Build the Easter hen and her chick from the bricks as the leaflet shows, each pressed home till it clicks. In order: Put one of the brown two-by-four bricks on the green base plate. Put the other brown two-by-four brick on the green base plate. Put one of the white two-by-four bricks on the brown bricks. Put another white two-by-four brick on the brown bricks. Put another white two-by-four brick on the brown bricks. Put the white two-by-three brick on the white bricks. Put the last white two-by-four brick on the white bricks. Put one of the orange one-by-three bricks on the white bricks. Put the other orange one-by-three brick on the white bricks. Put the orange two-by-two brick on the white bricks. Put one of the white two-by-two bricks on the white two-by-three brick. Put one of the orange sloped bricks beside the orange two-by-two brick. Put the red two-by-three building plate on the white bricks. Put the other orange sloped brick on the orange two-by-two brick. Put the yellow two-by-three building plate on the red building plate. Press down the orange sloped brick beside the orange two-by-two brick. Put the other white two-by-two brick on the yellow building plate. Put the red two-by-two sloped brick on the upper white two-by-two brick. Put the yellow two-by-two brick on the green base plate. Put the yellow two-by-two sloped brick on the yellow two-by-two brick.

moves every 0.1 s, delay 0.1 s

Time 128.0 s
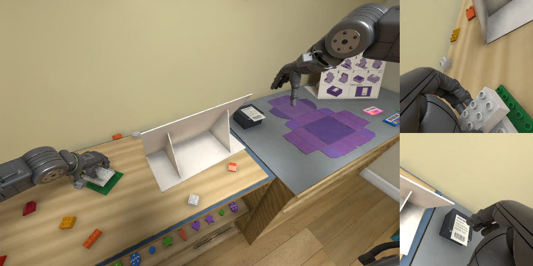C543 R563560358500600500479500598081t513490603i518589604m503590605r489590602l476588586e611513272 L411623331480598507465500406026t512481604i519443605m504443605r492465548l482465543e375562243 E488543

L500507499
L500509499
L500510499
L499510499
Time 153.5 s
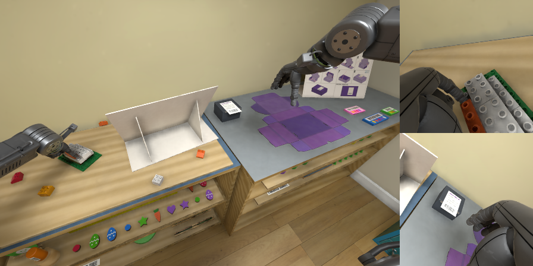C543 R563560358500600500479500598081t513490603i518589604m503590605r489590602l476588586e611514272 L371623352510597521592499461028t513488604i513433605m505462553r491465547l482465543e382566258 E488543

L500499499
L500499500499500501500
hold
L500500500
hold
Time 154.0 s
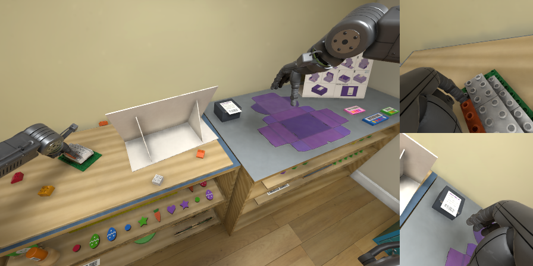C543 R563560358500600500479500598081t513490603i518589604m503590605r489590602l476588586e611514272 L371623352509597521592499461028t513488604i513433605m505462553r491465547l482465543e382566259 E488543

hold
hold
L500502499t502484497i501516497r500499500l500499500
L500505498t502482497i501517497
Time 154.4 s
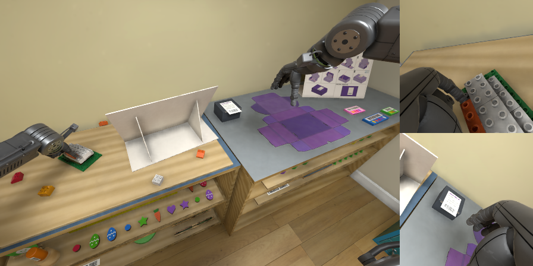C543 R563560358500600500479500598081t513490603i518589604m503590605r489590602l476588586e611514272 L371624352509597520592499461028t513488604i513433605m505462553r491465547l482465543e382566259 E488543

L500507498
L500508498
L500508499
hold
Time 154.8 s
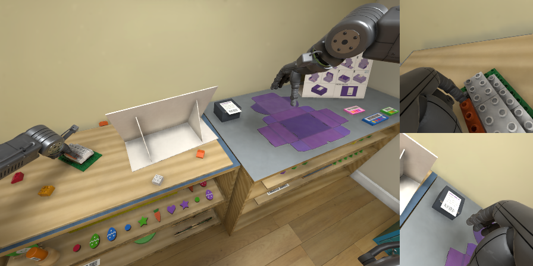C543 R563560358500600500479500598081t513490603i518589604m503590605r489590602l476588586e611514272 L370625352509597521592500461028t513488604i513433605m505462553r491464547l481464543e382566259 E488543

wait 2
L500503499500500500500t500491499i500509499
L500502499t500501500i500501500
L500501499i500499500
L500500499t500501500i500499500
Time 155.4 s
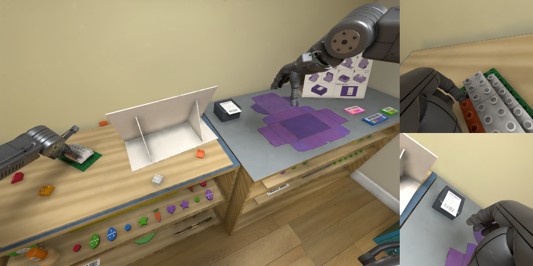C543 R563560358500600500479500598081t513490603i518589604m503590605r489590602l476588586e610514272 L370625352509597521592500461029t513489604i513432605m505462553r491464547l481464543e382566259 E488543

L501499499t500502500i500498500
L501497499t500503500i500497500
L500492499t499509500i500491500m500501504r500500501l500502502
L498485496m500500505r500502505l500501502
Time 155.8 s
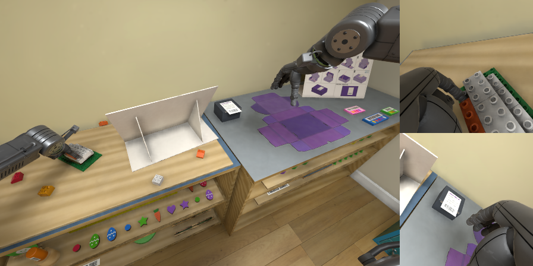C543 R563560358500600500479500598081t513490603i518589604m503590605r489590602l476588586e611514272 L371624352509597521592500461036t513493604i513427605m505463554r491464547l481465543e382566258 E488543

L493479486501503500500t499505500i500496500m500500505r500501504l501502504
L486476473501507500500t500501500m500500505l501501502
L477478457502513500500m500501504r500500502
L469481443502518499500m500501503l500500501
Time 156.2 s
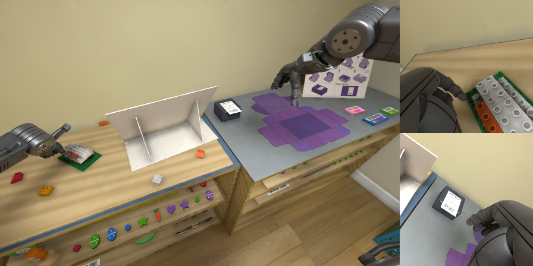C543 R563560358500600500479500598081t513490603i518589604m503590605r489590602l476588586e611514272 L367618345510597521589500455043t513498604i513423605m505463560r491466552l482467546e377563250 E488543

L463486432502521499500m500500502r500500502
L460491427502522498500l500500501
L459496425502523498500r500500502l500500501
L459500426503522498500l500500501
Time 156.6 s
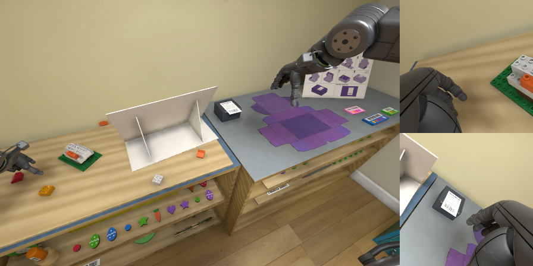C543 R563560358500600500479500598081t513490603i518589604m503590605r489590602l476588586e611514272 L356615324517597520577500436042t513498604i513423605m505463562r491466554l482467548e372559225 E488543

L462505431503521498500l500500501
L467509440502518499500r500501501l501500501
L475512455502513499500l501500501
L484513471501508500500
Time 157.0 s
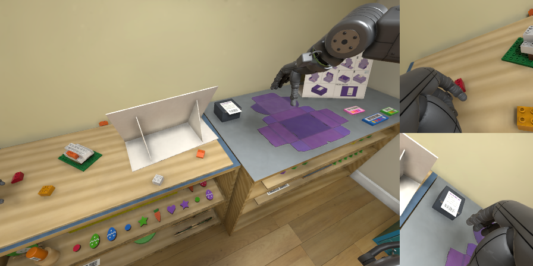C543 R563560358500600500479500598081t513490603i518589604m503590605r489590602l476588586e611514273 L345617304522596518562501421042t513498604i513423605m505463562r492466555l482467549e373556210 E488543

L492510484l500500501
L497506493500502500500
hold
L500500498
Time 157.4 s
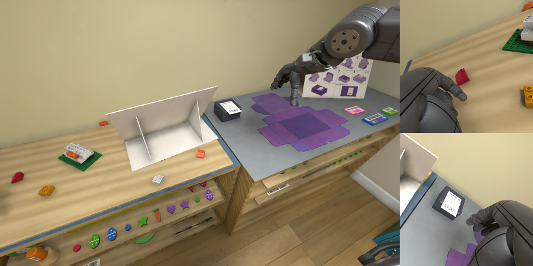C543 R563560358500600500479500598081t513490603i518589604m503590605r489590602l476588586e611514273 L343620301523596518559501419042t513498604i513423605m505463562r492467556l482467550e374556208 E488543

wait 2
R501499499
R501495499e500496500 L501494500e500499500
R501487499e500489500 L501486500e500491500
R501477499e499480500 L501476500e500482499
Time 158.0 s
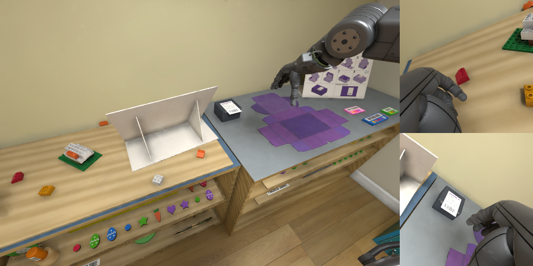C543 R563559358500600500479500598081t513490603i518589604m503590605r489590602l476588586e611513272 L343620300523596518559501419042t513498604i513423605m505463562r492467556l482467550e374555208 E488543

R501469499e499474500 L501469499e500475499
R501467499e499471500 L501467499e500473499
R501468499e499470500 L501467499e500472500
R501470499e499471500 L500469499e500471500
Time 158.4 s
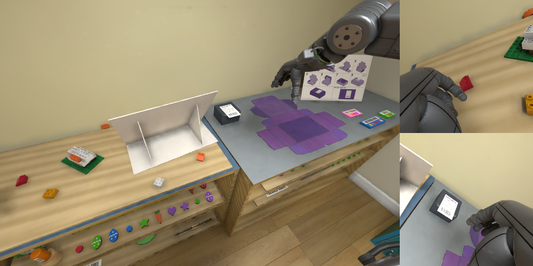C543 R563557358500600500479500598081t513490603i518589604m503590605r489590602l476588586e611512272 L343618301523596518559501419042t513498604i513423605m505463562r492467556l482467550e374555207 E488543

R501473499e500472500 L500472499e500472501
R501476499e500473501 L501476499e500473502
R501483499e501477501 L501482499e499477503
hold
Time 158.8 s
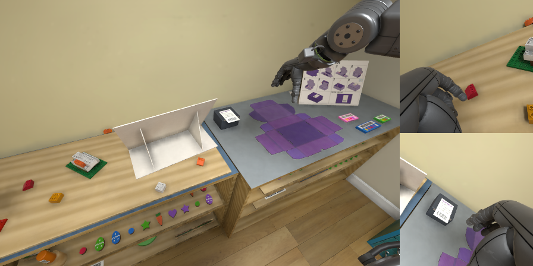C543 R563558358500600500479500598081t513490603i518589604m503590605r489590602l476588586e611512272 L343618300523596518559501419042t513498604i513423605m505463562r492467556l482467550e374555207 E488543

hold
hold
hold
hold
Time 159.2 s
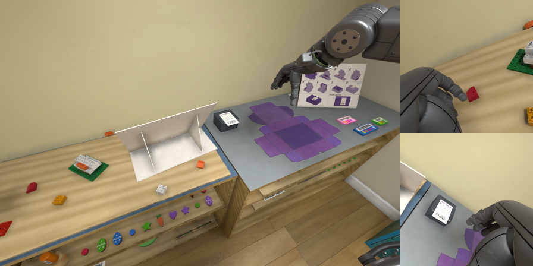C543 R563559358500600500479500598081t513490603i518589604m503590605r489590602l476588586e611514272 L343620300523596518559501419042t513498604i513423605m505463562r492467556l482467550e374556208 E488543

B501500495
B504501486
R501499499 L501499500 B507501476
B509501467
B511501458
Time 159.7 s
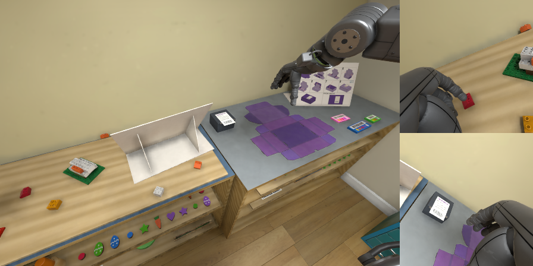C543 R563559358500600500479500598081t513490603i518589604m503590605r489590602l476588586e611514272 L343620301523596518559501419042t513498604i513423605m505463562r492467556l482467550e374556211 E488543

B514502449
B517502442
B518502435
B519501429
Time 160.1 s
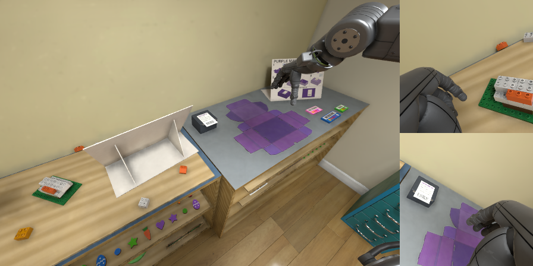C543 R563559358500600500479500598081t513490603i518589604m503590605r489590602l476588586e612514271 L343620301523596518559501419042t513498604i513423605m505463562r492467556l482467550e373556213 E488543

B521501424
B522502420
B523502418
B523502417
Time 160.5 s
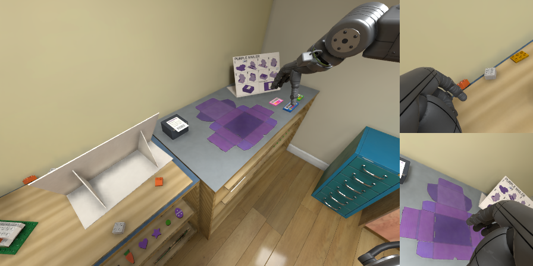C543 R563559358500600500479500598081t513490603i518589604m503590605r489590602l476588586e612514270 L343620300523596518559501419042t513498604i513423605m505463562r492467556l482467550e373556213 E488543

B523502417
B522502418
B522502420
B521501424
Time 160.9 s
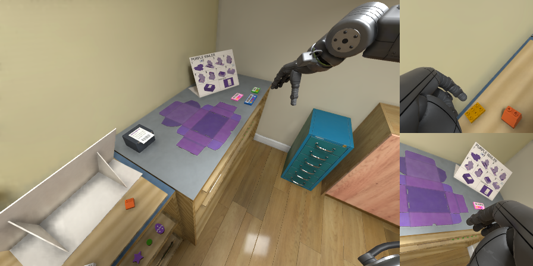C543 R563559358500600500479500598081t513490603i518589604m503590605r489590602l476588586e612514270 L343620300524596518559501419042t513498604i513423605m505463562r492467556l482467550e373556212 E488543

B520501428
B518502434
B516502441
B514501449
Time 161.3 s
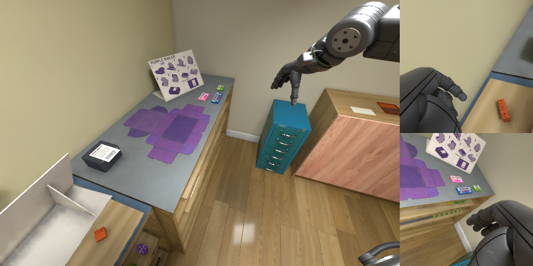C543 R563559358500600500479500598081t513490603i518589604m503590605r489590602l476588586e612514270 L343620300523596518559501419042t513498604i513423605m505463562r492467556l482467550e373556211 E488543

B512501457
B509501466
B506501476
B504501486
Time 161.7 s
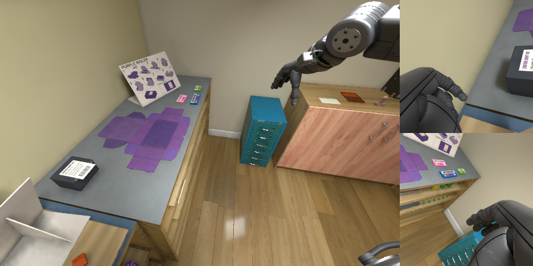C543 R563559358500600500479500598081t513490603i518589604m503590605r489590602l476588586e611514271 L343620300523596518559501419042t513498604i513423605m505463562r492467556l482467550e374556208 E488543

hold
hold
hold
hold
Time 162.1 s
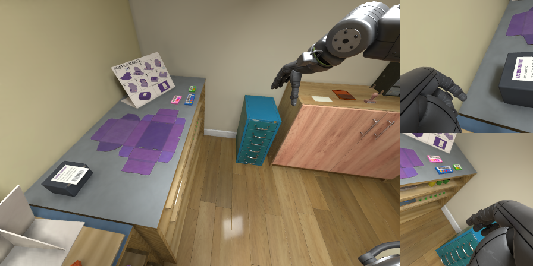C543 R563559358500600500479500598081t513490603i518589604m503590605r489590602l476588586e611514272 L343620300523596518559501419042t513498604i513423605m505463562r492467556l482467550e374556208 E488543

hold
L499500497499501501500t500499500i500501500
L496502493499502502500t500494500i500507500m500500499
L490513486498504504500t500498500i500502500m500501500
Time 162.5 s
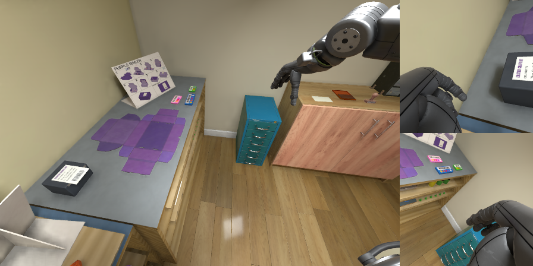C543 R563559358500600500479500598081t513490603i518589604m503590605r489590602l476588586e611514272 L342620300523596517558501419041t513498604i513424605m505463562r492467556l482467550e374556207 E488543

L485526481496505505500m500500501
L481542475495507507500m500500501
L478552473495508508500t500501500
L479554474495508509500i500499500
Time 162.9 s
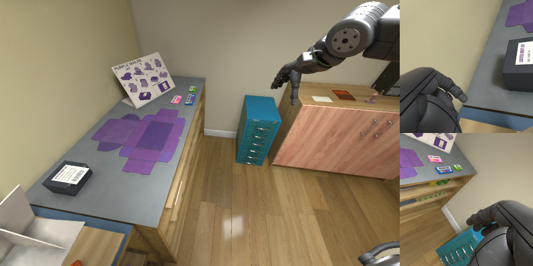C543 R563559358500600500479500598081t513490603i518589604m503590605r489590602l476588586e611514272 L338629294519597512553500415039t513496604i513426605m505464563r492467556l482467550e373557209 E488543

L482550477496506508500
L487540482497504506500
L491529488498503504500
L496517493
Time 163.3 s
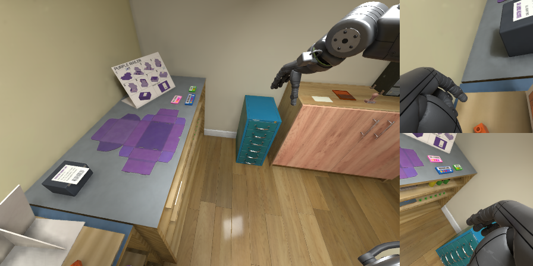C543 R563559358500600500479500598081t513490603i518589604m503590605r489590602l476588586e611514272 L332644287512599507547500412039t513496604i513425605m505464563r492467556l482467550e373560214 E488543

hold
L500502498
hold
hold
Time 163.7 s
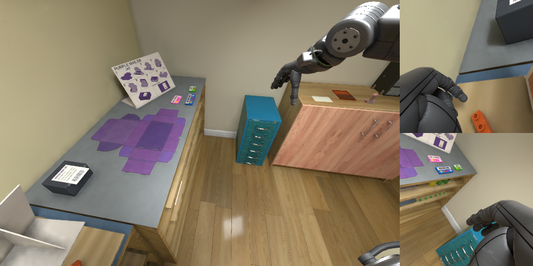C543 R563559358500600500479500598081t513490603i518589604m503590605r489590602l476588586e611514272 L331648286511599506546500411039t513496604i513425605m505464563r492467556l482467550e373561215 E488543

hold
hold
hold
L501499500
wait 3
L502504499
L502509498
L502515497
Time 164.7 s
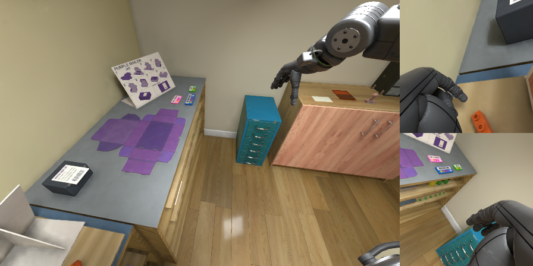C543 R563559358500600500479500598081t513490603i518589604m503590605r489590602l476588586e611514272 L331648286511599506546500411039t513496604i513425605m505464563r492467556l482467550e373561216 E488543

L501517497
L501516498
L500512499
L501508499
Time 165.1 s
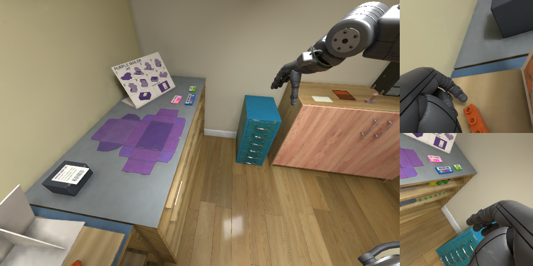C543 R563559358500600500479500598081t513490603i518589604m503590605r489590602l476588586e611514272 L331653286511599506546500411039t513496604i513425605m505464563r492467556l482467550e373564218 E488543

hold
L501501499
hold
hold
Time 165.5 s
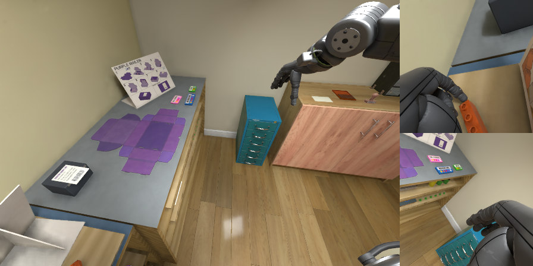C543 R563559358500600500479500598081t513490603i518589604m503590605r489590602l476588586e611514272 L331655286511599506546500411039t513496604i513425605m505464563r492467556l482467550e373564219 E488543

L501499500499500501500t500495500i500505500
L501499500499500502500
L501499500500500501500i500505500
L500500499501500500500t500496500i500505500
L500499499i500505500
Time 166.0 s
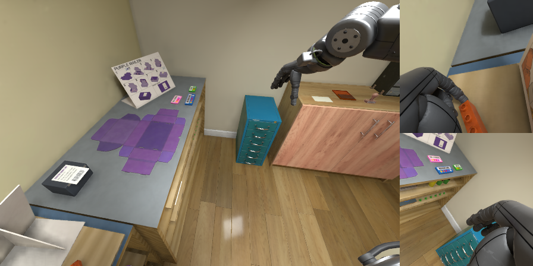C543 R563559358500600500479500598081t513490603i518589604m503590605r489590602l476588586e611514272 L332655286510599506546500411032t513491604i513430605m505464563r492467556l482467550e373564219 E488543

Lt500496500i500505500
Lt500498500i500503500
Lt501493499i501507499m500500498r500499499l500500499
L501495499t501487498i502512498m500500497r500500497l500500498
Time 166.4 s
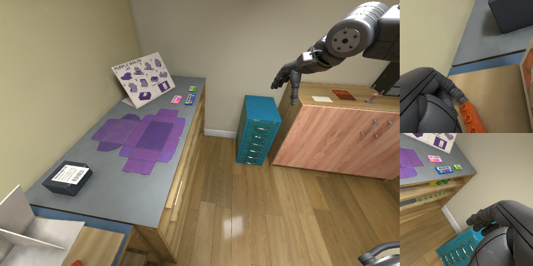C543 R563559358500600500479500598081t513490603i518589604m503590605r489590602l476588586e611514272 L331655286510599506546501411030t513490605i512433605m505464563r492467556l482467550e373564219 E488543

L501490498500499500500t500486498i501513498l501500498
L502483496500496500500t500485498i501514498m500500497r500500498l501499498
L504478493500491499500r500500498l501499498
L505474489500486499500m500500497r500500498l500500498
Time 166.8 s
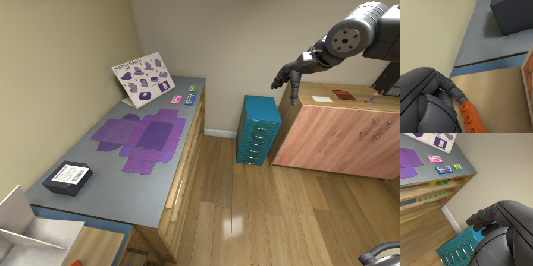C543 R563559358500600500479500598081t513490603i518589604m503590605r489590602l476588586e611514272 L332652285510599506548501412028t512489604i513434605m505463559r492466553l482466547e373562215 E488543

L507472487500482499500t501486498r500500498l500500498
L507471485500479500500
Re499500502 L509465482500473500500m500500497r500500498l500500498e508488462
L510459477500466501500
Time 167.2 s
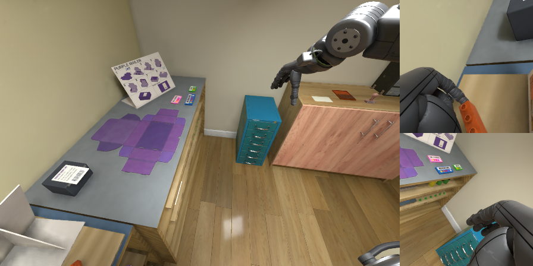C543 R563559358500600500479500598081t513490603i518589604m503590605r489590602l476588586e611514272 L334644281510599507564499423028t512489604i513434605m505463556r492466550l482466545e374557205 E488543

L511454474501459502500
L511452471502456502500t502486498m500499498r500499498l500499499
L511454471502455502500
L512457471501456501500
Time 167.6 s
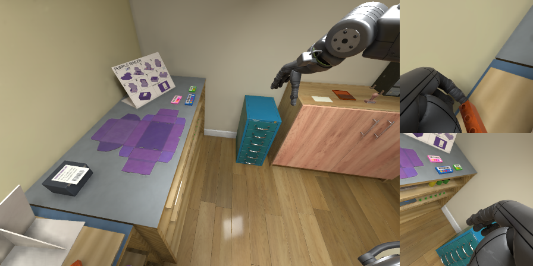C543 R563559358500600500479500598081t513490603i518589604m503590605r489590602l476588586e611514273 L337630274506599511590500456028t513489604i513434605m505463553r492466548l482466544e379554192 E488543

L511464474500460501500
L510471477500465500500
L508482481499473500500r500499499e501504496
L506491486499481500500e501503499
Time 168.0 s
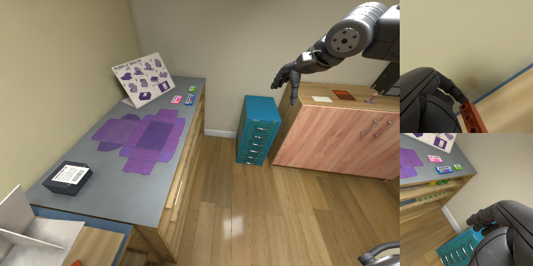C543 R563559358500600500479500598081t513490603i518589604m503590605r489590602l476588586e611514273 L340619266499599514600501498028t513489604i513434605m505462553r492466548l482465543e381554188 E488543

hold
hold
L501499498500498499500
hold
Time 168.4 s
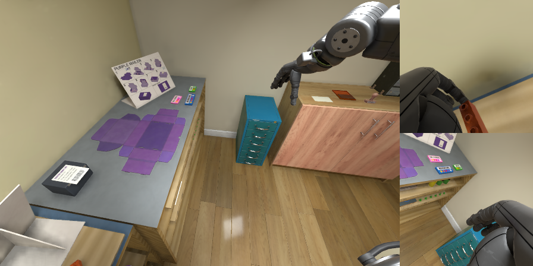C543 R563559358500600500479500598081t513490603i518589604m503590605r489590602l476588586e611514273 L341617263497599513599501510028t513489604i513434605m505462553r492465547l482465543e381554188 E488543

L501499499
L501500499500500500500
hold
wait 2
B497500509
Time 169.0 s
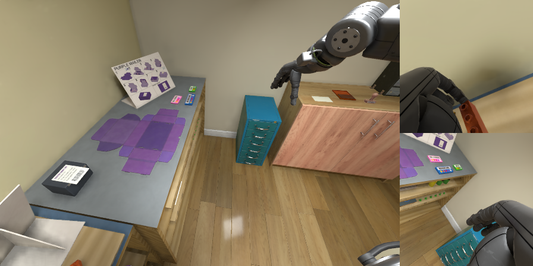C543 R563559358500600500479500598081t513490603i518589604m503590605r489590602l476588586e611514273 L341617263498599513599501511028t513489604i513434605m505462553r492465547l482465543e381554188 E488543

B493500526
B488500544
B485500556
B483501561
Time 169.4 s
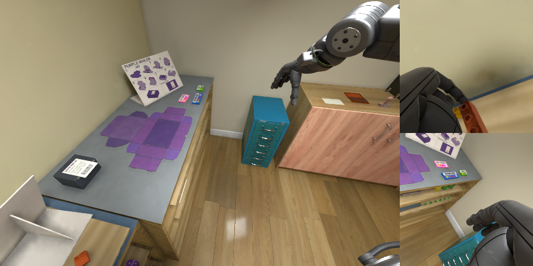C543 R563559358500600500479500598081t513490603i518589604m503590605r489590602l476588586e610514273 L341617263498599513599501511028t513489604i513434605m505462553r492465547l482465543e382554183 E488543

B484501558
Lt500486498r499499500 B487500546
B492500529
B497501514
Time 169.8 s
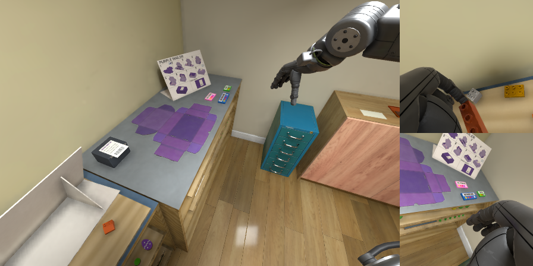C543 R563559358500600500479500598081t513490603i518589604m503590605r489590602l476588586e611514274 L342618264498599513599500511028t513489604i513434605m505462553r491464547l482465543e382554188 E488543

B497502516
B494505531
B490508549
B488510558
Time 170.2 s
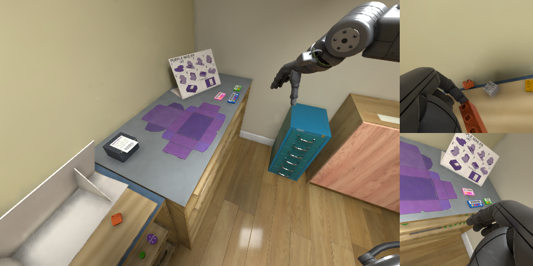C543 R563560358500600500479500598081t513490603i518589604m503590605r489590602l476588586e608514273 L341617263498599512599501511028t513489604i513434605m505462553r491464547l482465543e380554183 E488543

B488510560
B489509553
B492506539
B496503521
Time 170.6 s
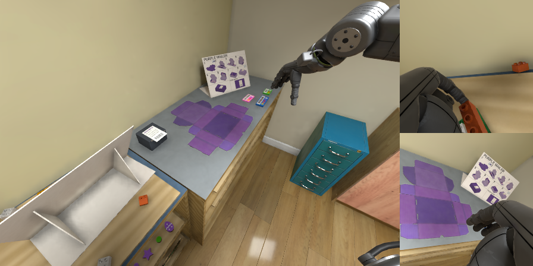C543 R563559358500600500479500598081t513490603i518589604m503590605r489590602l476588586e611514274 L342618264498599513599500511028t513489604i513434605m505462553r491464547l482465543e382554187 E488543

hold
hold
hold
hold
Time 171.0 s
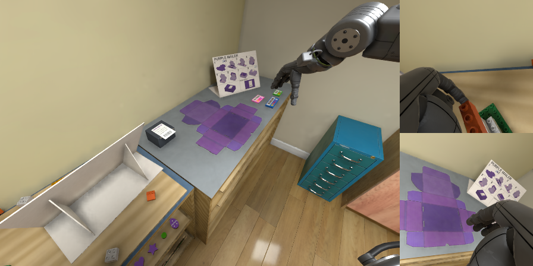C543 R563559358500600500479500598081t513490603i518589604m503590605r489590602l476588586e611514273 L341617263498599513599501511028t513489604i513434605m505462553r491464547l482465543e381554188 E488543

hold
R500500498 L500500498
R501506499e500506500 L501505499e500506500
R501514500e500514500 L501513500e500515500
